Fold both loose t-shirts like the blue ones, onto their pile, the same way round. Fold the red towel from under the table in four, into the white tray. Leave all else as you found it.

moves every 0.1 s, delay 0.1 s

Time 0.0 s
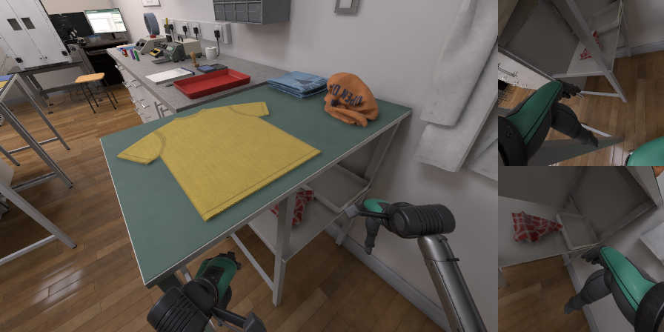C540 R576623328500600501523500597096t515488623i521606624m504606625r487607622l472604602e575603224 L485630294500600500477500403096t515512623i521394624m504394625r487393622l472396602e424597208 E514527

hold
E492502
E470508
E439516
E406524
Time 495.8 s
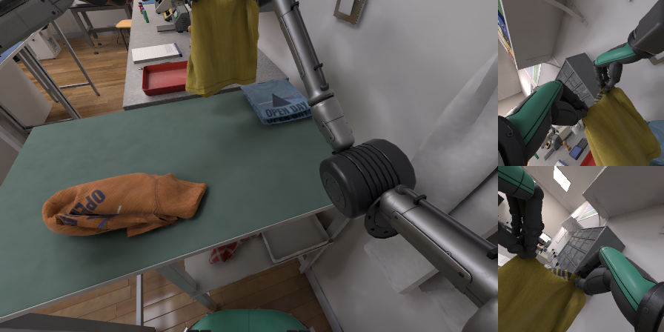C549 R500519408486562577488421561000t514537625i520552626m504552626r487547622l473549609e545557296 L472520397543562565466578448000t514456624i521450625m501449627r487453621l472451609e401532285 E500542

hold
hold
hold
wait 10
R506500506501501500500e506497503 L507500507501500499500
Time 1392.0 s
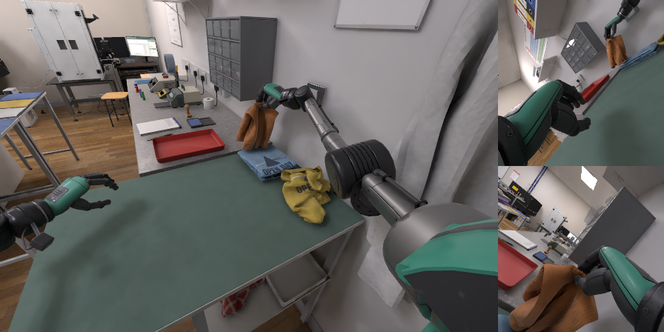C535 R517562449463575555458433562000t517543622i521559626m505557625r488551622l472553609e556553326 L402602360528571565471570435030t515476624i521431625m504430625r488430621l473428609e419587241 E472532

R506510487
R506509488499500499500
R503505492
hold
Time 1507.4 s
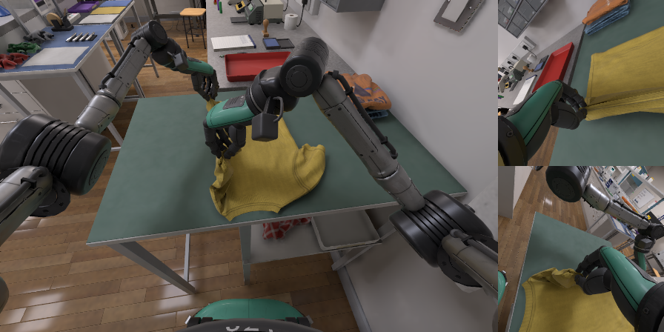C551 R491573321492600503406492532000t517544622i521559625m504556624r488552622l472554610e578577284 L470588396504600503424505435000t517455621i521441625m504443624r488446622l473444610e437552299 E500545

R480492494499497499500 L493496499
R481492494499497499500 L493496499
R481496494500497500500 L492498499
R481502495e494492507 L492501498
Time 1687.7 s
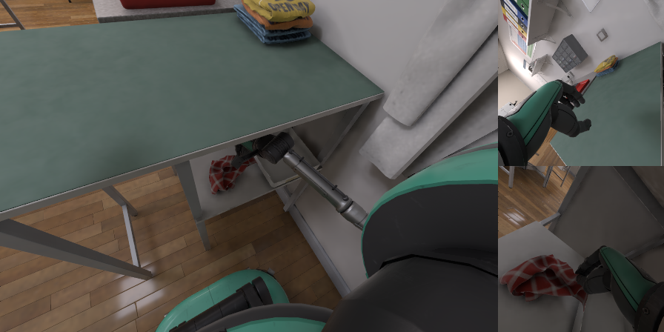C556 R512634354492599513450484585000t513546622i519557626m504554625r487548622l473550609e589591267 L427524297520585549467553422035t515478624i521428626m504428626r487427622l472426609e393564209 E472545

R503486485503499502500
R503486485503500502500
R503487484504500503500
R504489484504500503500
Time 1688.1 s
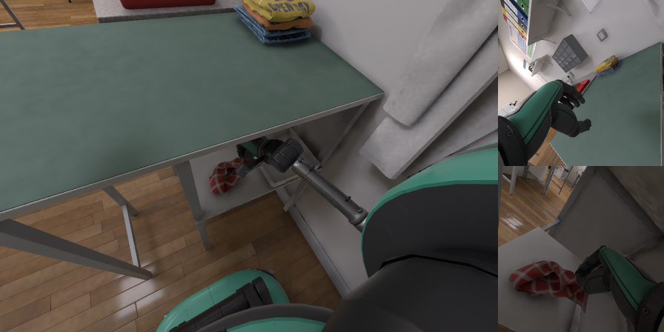C556 R513628347489598519449478584000t513546622i519556626m504554625r487548622l473550609e594590260 L427524297520585549467553422035t515478624i521428626m504428626r487427622l472426609e393564209 E472545

R504491483504500502500
R505492483504500502500
R505493482504499502500
R505493482503499502500
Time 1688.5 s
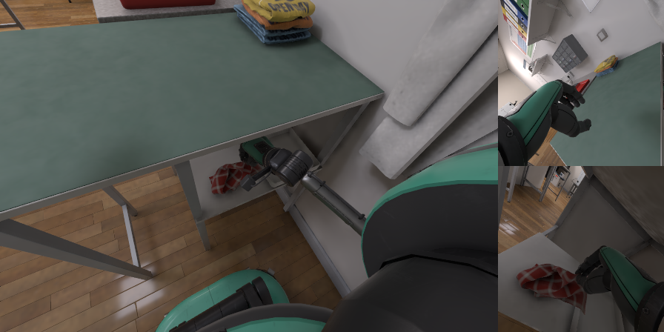C556 R515624340485596525450471582000t513546622i519556626m504554625r488548622l473550609e597588251 L427524297520585549467553422035t515478624i521428626m504428626r487427622l472426609e393564209 E472545

R504493484503500502500
R502496490
R501499497501500501500
hold
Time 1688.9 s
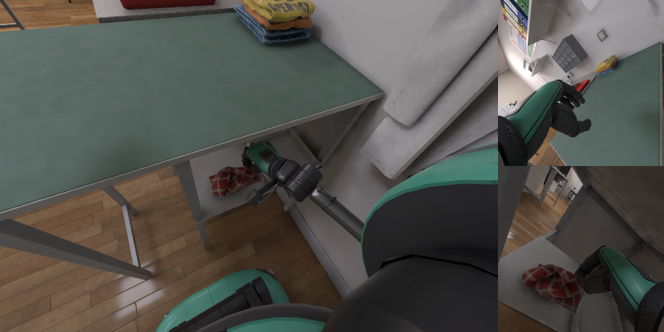C556 R516621334483594529451466580000t513546622i519556626m504554625r488548622l473550609e600585243 L427524297520585549467553422035t515478624i521428626m504428626r487427622l472426609e393564209 E472545

hold
hold
hold
hold
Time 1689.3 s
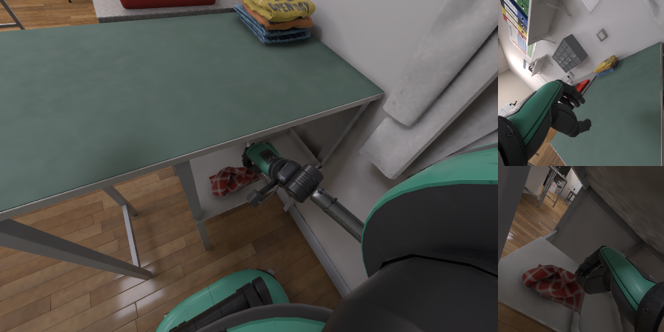C556 R516621334482594529451466580000t513546622i519556626m504554625r488548622l473550609e600585243 L427524297520585549467553422035t515478624i521428626m504428626r487427622l472426609e393564209 E472545

hold
hold
hold
hold
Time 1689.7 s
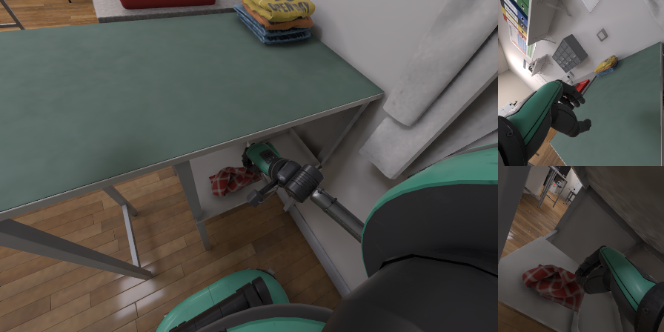C556 R516621334482594529451466580000t513546622i519556626m504554625r488548622l473550609e600585243 L427524297520585549467553422035t515478624i521428626m504428626r487427622l472426609e393564209 E472545

R504499490502500501500
R508499480504500502500
R510500476505500503500
R510500477505500503500
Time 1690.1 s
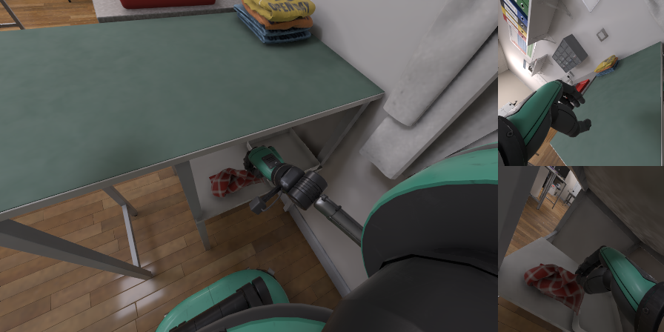C556 R519621329480592533452462579000t513546622i519556626m504554625r487548622l473550609e601582232 L427524297520585549467553422035t515478624i521428626m504428626r487427622l472426609e393564208 E472545

R509501477505500503500
R509501478505500503500
R510501478505500503500
R509500479504500503500
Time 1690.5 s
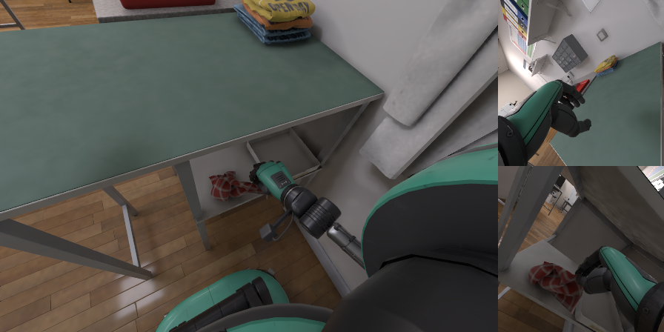C556 R522621320477589539453454576000t513546622i519556626m504554625r488548622l473550609e600576220 L427524297520585549467553422035t515478624i521428626m504428626r487427622l472426609e393564209 E472545

R505500486503500502500
hold
hold
hold
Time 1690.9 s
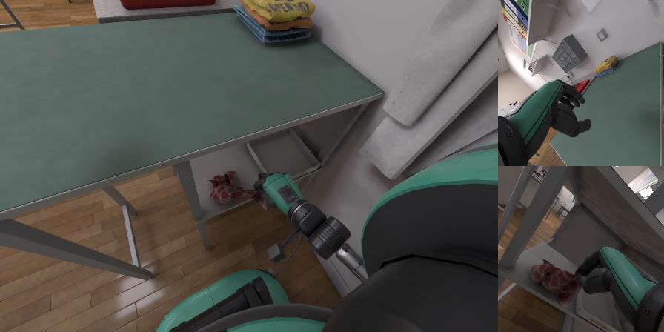C556 R525621314474586543455450574000t513546622i519556626m504554625r488548622l473550609e599571212 L427524297520585549467553422035t515478624i521428626m504428626r487427622l472426609e393564209 E472545

hold
R500498500 L500498499
R500493500e502496501 L501493499e499492496
R500487501e501491500 L501486499e500483492
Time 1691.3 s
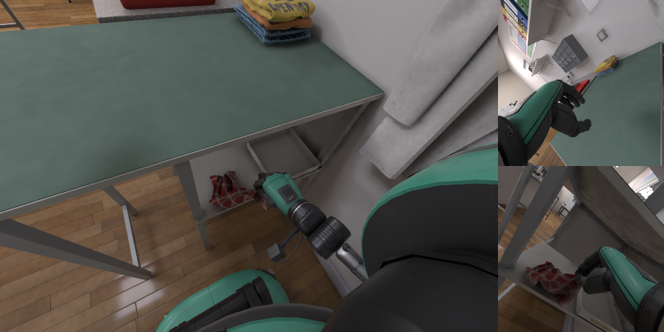C556 R524621315474586543455450574000t513546622i519556626m504554625r488548622l473550609e599571212 L427523297520585549467553422035t515478624i521428626m504428626r487427622l472426609e393564209 E472545

R500481500e500487499 L501479498501500500500e502475490
R500476499e500484498 L501476498e502472491
R500472500500500501500e501483498 L500473499e501470494
R500474500e501483498 L500474500e501471496
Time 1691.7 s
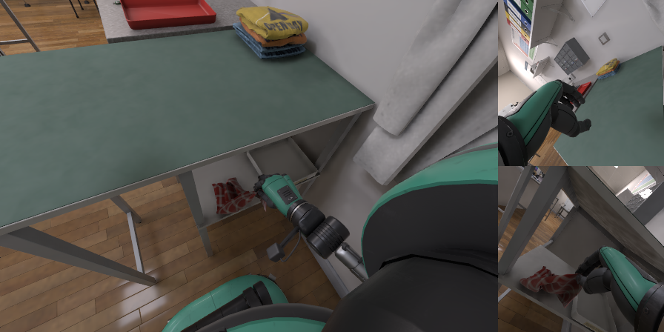C554 R522622318474586543455450573000t513546622i519556626m504554625r488548622l473550609e597574215 L425523299520584550467554422035t515478624i521428626m504428626r487427622l472426609e391563209 E472545

R500478500e501484499 L500478501e502475495
R500482500e500485500 L500482501e503478494
R500482500e500485500 L500482500e503478494
R500481500e500484499 L500481500500500501500e503478495
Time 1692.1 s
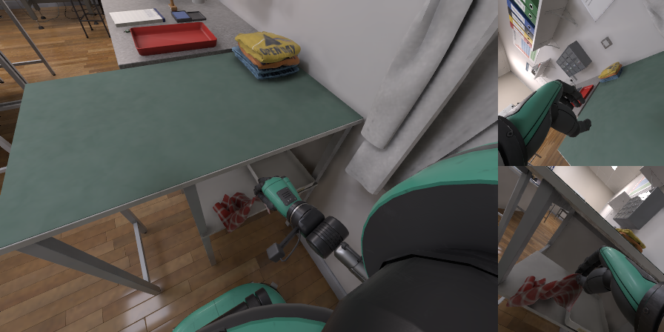C552 R520623323473586543455449573000t513546622i519556626m504554625r488548622l473550609e596578220 L422525304520584550468554422035t515478624i521428626m504428626r487427622l472426609e390561210 E472545

R500479500e500483499 L500479500e503476496
R500479500e500482499 L500479500e503476496
R501480499e500482499 L500480501e503477495
R501480499500500499500e500482499 L500480501e502477496
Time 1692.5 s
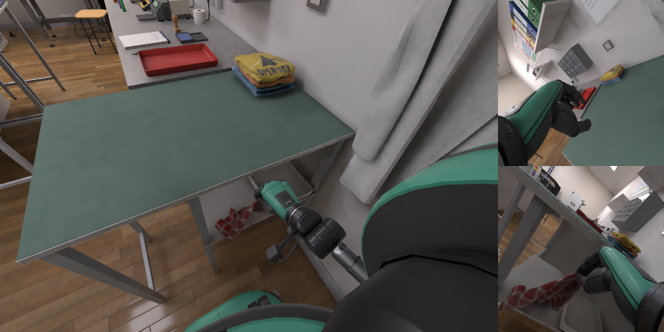C550 R518624326473586543455449573000t513546622i519556626m504554625r488548622l473550609e594582223 L420526307519585550468553422035t515478624i521428626m504428626r487427622l472426609e389562212 E472545

R500480500e499483499 L499481501e502477496
R500483500e498484499 L499484501e503479495
R500488500e498485499 L500489501499500499500e503483494
Re498492499 L500495501e502490496
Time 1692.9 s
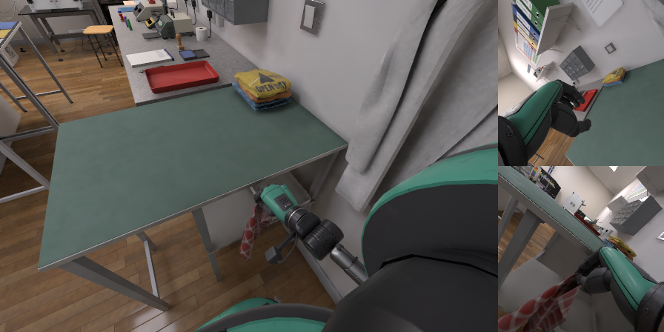C548 R516627329474586543454450573000t513546622i519556626m504554625r488548622l473550609e592584226 L418529311519585550468553422035t515478624i521428626m504428626r487427622l472426609e389562213 E472545

hold
hold
hold
hold
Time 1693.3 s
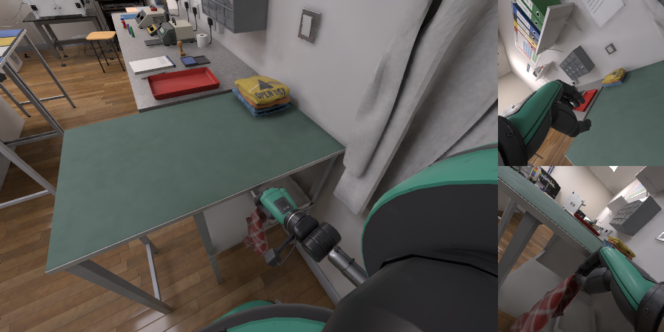C548 R516628330474586543454450573000t513546622i519556626m504554625r488548622l473550609e591586226 L418531311520585549468553421035t515478624i521428626m504428626r487427622l472426609e389563213 E472545

hold
L500499499
hold
hold
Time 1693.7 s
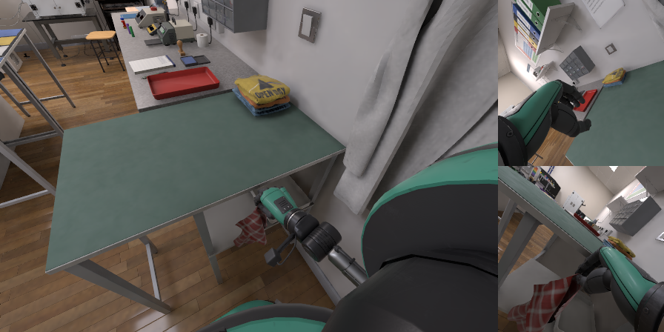C548 R516628330474586543454450573000t513546622i519556626m504554625r488548622l473550609e591585226 L418530311520585549468553421035t515478624i521428626m504428626r487427622l472426609e389563213 E472545

hold
hold
hold
hold
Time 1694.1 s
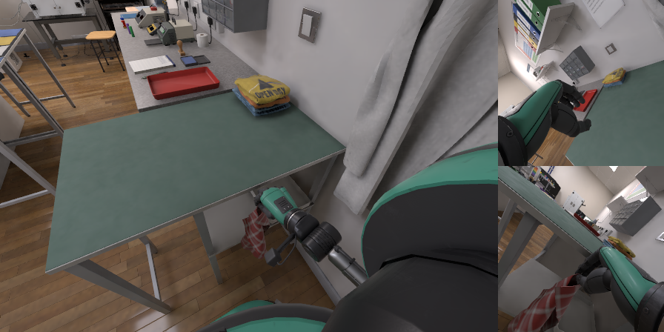C548 R516628330474586543454450573000t513546622i519556626m504554625r488548622l473550609e591585226 L418530311520585549468553421035t515478624i521428626m504428626r487427622l472426609e389563213 E472545

hold
hold
hold
hold
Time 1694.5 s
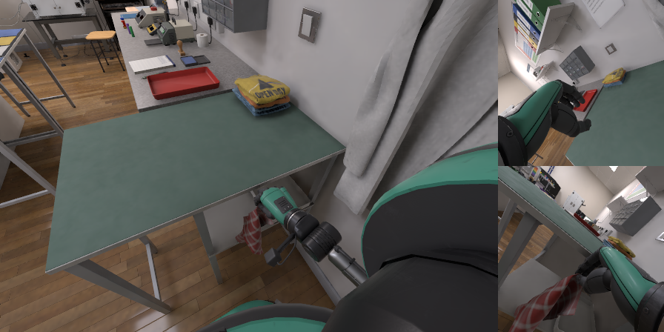C548 R516628330474586543454450573000t513546622i519556626m504554625r488548622l473550609e591585226 L418530311520585549468553421035t515478624i521428626m504428626r487427622l472426609e389563213 E472545

hold
hold
hold
hold
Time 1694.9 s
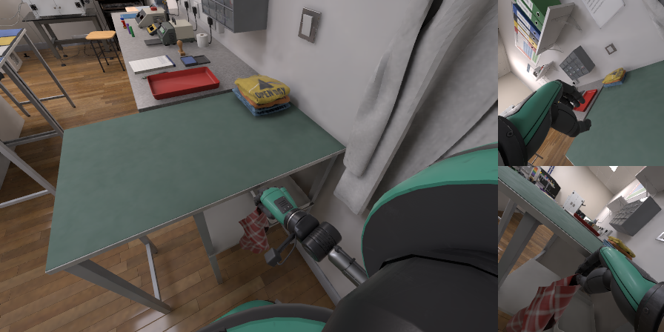C548 R516628330474586543454450573000t513546622i519556626m504554625r488548622l473550609e591585226 L418530311520585549468553421035t515478624i521428626m504428626r487427622l472426609e389563213 E472545

hold
hold
hold
hold
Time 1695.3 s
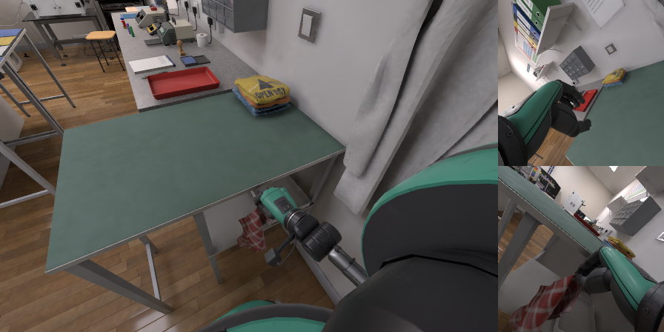C548 R516628330474586543454450573000t513546622i519556626m504554625r488548622l473550609e591585226 L418530311520585549468553421035t515478624i521428626m504428626r487427622l472426609e389563213 E472545

hold
hold
hold
hold
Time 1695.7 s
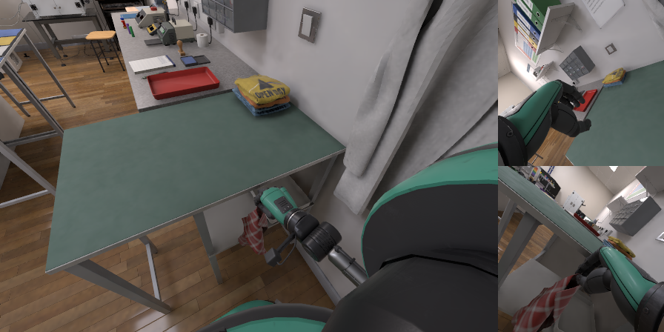C548 R516628330474586543454450573000t513546622i519556626m504554625r488548622l473550609e591585226 L418530311520585549468553421035t515478624i521428626m504428626r487427622l472426609e389563213 E472545

hold
hold
hold
hold
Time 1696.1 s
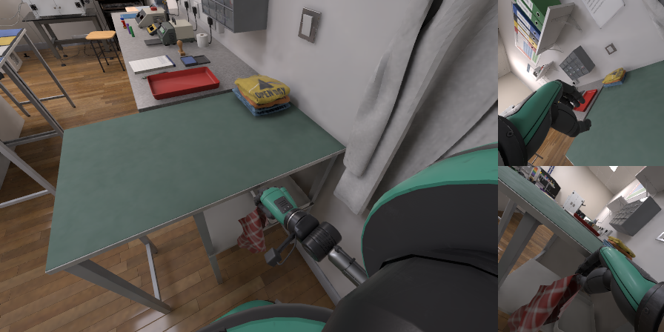C548 R516628330474586543454450573000t513546622i519556626m504554625r488548622l473550609e591585226 L418530311520585549468553421035t515478624i521428626m504428626r487427622l472426609e389563213 E472545

hold
hold
hold
hold
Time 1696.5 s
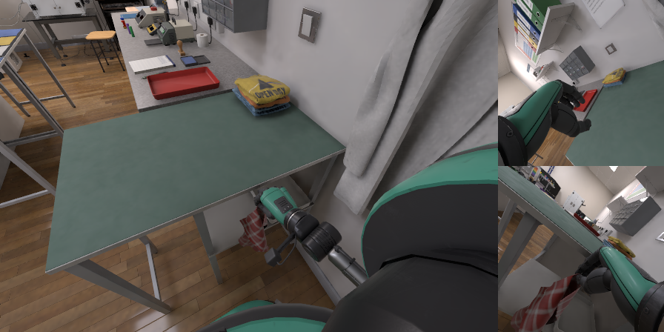C548 R516628330474586543454450573000t513546622i519556626m504554625r488548622l473550609e591585226 L418530311520585549468553421035t515478624i521428626m504428626r487427622l472426609e389563213 E472545

hold
hold
hold
hold
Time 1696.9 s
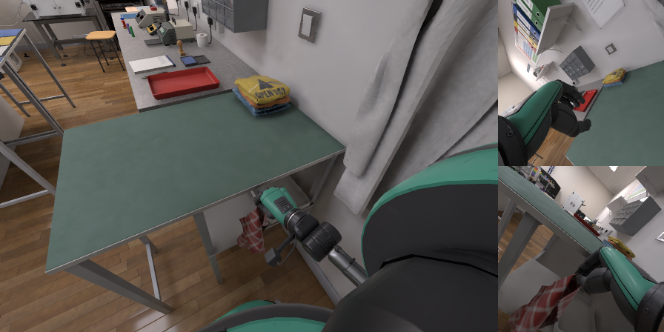C548 R516628330474586543454450573000t513546622i519556626m504554625r488548622l473550609e591585226 L418530311520585549468553421035t515478624i521428626m504428626r487427622l472426609e389563213 E472545

hold
R500499500 L500499500
R500495500e500496499 L500495500e500495499
R500488500e499490499 L501488499e500487498
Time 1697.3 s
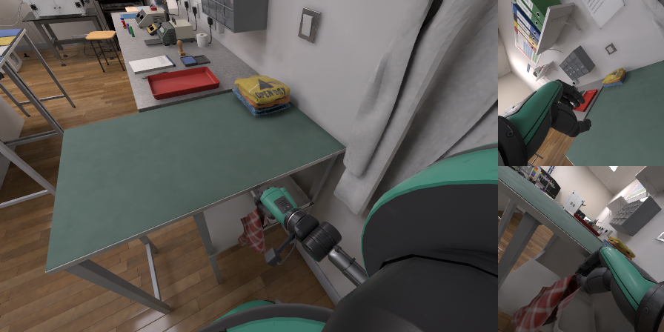C548 R516628330474586543454450573000t513546622i519556626m504554625r488548622l473550609e591585226 L418530311520585549468553421035t515478624i521428626m504428626r487427622l472426609e389563213 E472545

R500481500e499484499 L501480499e501479497
R500476500e499481499 L500476499e501476498
R500472499e500479499 L500472499e501474500
R500475500e500480499 L500476500e501476499
